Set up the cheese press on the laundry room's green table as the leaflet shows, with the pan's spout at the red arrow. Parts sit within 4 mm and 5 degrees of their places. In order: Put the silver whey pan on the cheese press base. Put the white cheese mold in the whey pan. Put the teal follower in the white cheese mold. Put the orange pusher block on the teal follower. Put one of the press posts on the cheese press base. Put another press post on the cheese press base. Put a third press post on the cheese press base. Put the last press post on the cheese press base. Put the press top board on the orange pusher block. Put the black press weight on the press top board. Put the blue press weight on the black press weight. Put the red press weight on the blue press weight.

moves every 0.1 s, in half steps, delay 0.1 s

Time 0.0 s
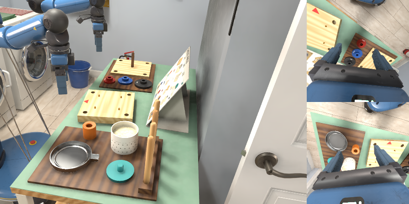C531 R428611449500600500474500597094e358577479 L437610561500600500474500597094e361565579

hold
B502499499
B507495495
B513491490
B519486486
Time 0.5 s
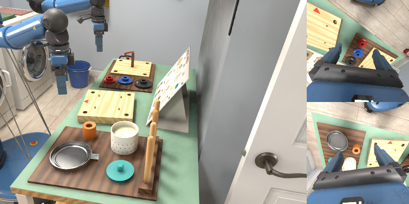C531 R428610448501600500475501597094e359577478 L439610559500600500475500597094e362565578

B524482483
B528479480
B531477477
B532476476
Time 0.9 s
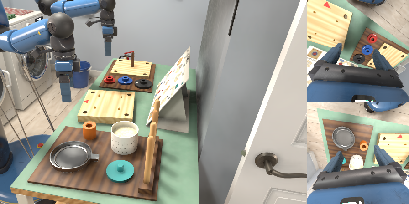C531 R437611436500600500480500598094e367577471 L454610546500600500480500598094e376565570

B532476476
B531477477
B528479479
B525482481
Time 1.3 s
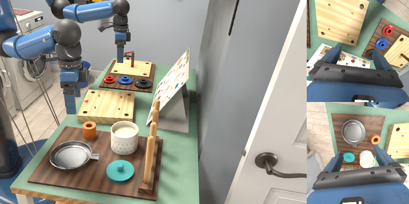C531 R446611420500600500488500599094e379577460 L471610528500600500488500599094e395565558

B520486484
B515489489
B508494494
hold
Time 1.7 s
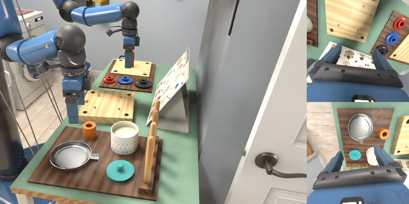C531 R451611410500600500492500600094e386577452 L480611518500600500492500600094e407565550

hold
hold
hold
hold
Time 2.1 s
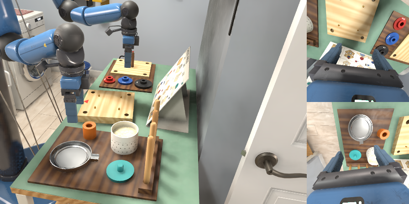C531 R450610410501600500492500600094e387577452 L480610518500600500492500600094e408565549

hold
hold
hold
hold
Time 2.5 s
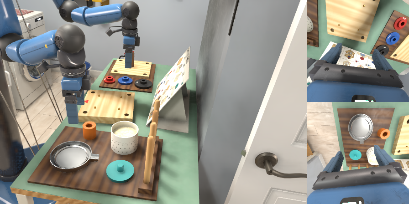C531 R451611410500600500492500600094e387577452 L480610517500600500492500600094e408565549

R491504501500508500500 L495502525499502496461
R486512500500518500460 L495506551500502493500
R481518500500526500460 L494508575501502490500
R478522500500530500460 L492510591500504488500
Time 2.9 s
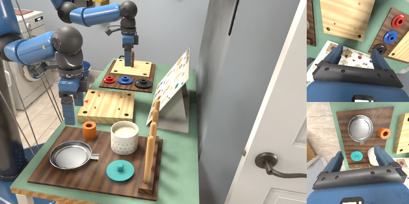C531 R448613410500600500501500600094e385578452 L480611525504600500493500600079e405567552

R477524498500532500460 L489512600500504486500
R476524499500534500460 L490512602500504486500
R476524499500534500470 L489512600500506486500
R473526499500534500500 L491512599500506486500
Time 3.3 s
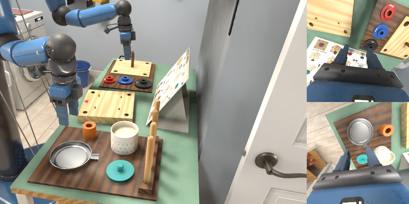C531 R443618410500600500526500596042e381579455 L478614547514599499497502600055e394573562

R475526498500536500500 L491512599501504487500
R476524499500534500500 L492512601501504487500
R477524498500534500500 L492512601502504484500
R476526499500534500500 L491512599502504484500
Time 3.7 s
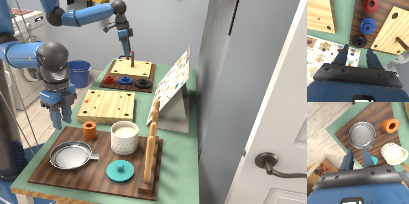C531 R438624409500600500551500586030e376579458 L476616569525597498501502600055e384577569

R476526499500534500500 L489512600500504486500
R476524499500534500500 L489512600500504486500
R476526499498534501500 L491510599501504487500
R476528499498534501500 L491512599501504487500
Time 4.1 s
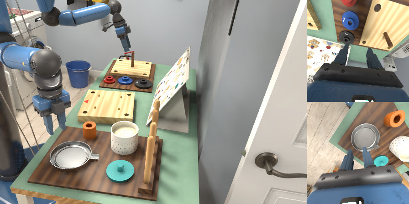C531 R432629409500600500572500569030e373579461 L473619592535593497504502600055e377578572

R476532499500534500500 L492512601500504486500
R475538498500534500500 L491512599500504486500
R476548499500532500500 L495512594503504486500
R478554500500530500500 L496518586501502487500
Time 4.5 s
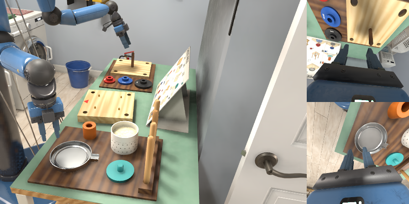C531 R427636409500600500586500551030e369579464 L472621611544590495508501600055e376578576

R487550499500520500500 L503524560500502493500
R494540499500510500500 L511526531502502496500
R497522499 L509518511501500497500
hold
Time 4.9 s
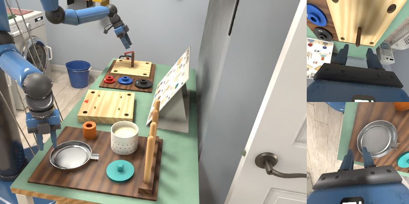C531 R424648409500600500593500536030e368579465 L473627625550587495510500600055e379577581

L500498500
hold
R500500500
R500500500
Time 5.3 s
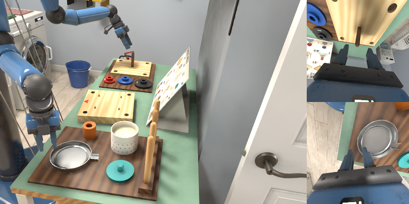C531 R424648409500600500593500536030e368579465 L473627625550586495510500600055e379577581

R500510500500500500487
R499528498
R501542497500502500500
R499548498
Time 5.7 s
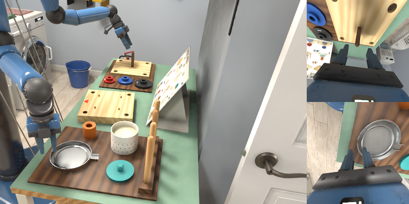C531 R424652409500600500593500536021e369579465 L473627625550586495509500600055e379577581

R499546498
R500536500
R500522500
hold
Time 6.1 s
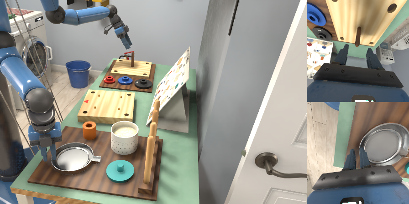C531 R424659408500600500593500536017e370579463 L473627626550586495510501600055e379577581

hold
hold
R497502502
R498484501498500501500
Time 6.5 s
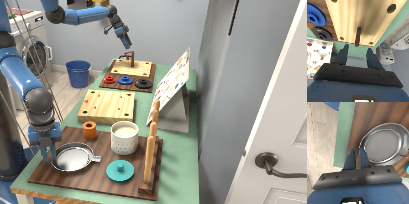C531 R424659408501600501593499535017e371579463 L473627626550586495510501600055e379577581

R508480495498504501500
R512486490498506501500
R507504493
R502520499
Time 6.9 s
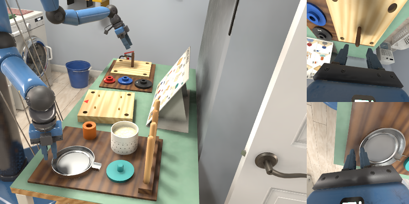C531 R426657407500600500594500533017e371579462 L473627625550586495509500600055e379577581

R500526500
R501522497
R499522498
hold
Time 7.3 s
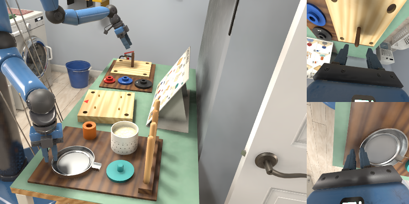C531 R426659407500600500594500533017e372579461 L472627626550586495509501600055e379577581

hold
R503498493
R505480485498498501500
R511476473
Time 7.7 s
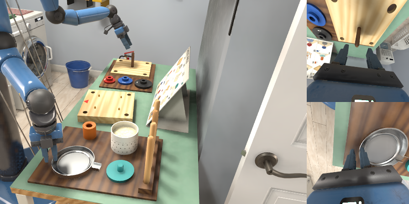C531 R426658406500600500594500533017e372579461 L473627625550586495509500600055e379577581

R512490471500496500500
R507508481
R501522494
R499526498
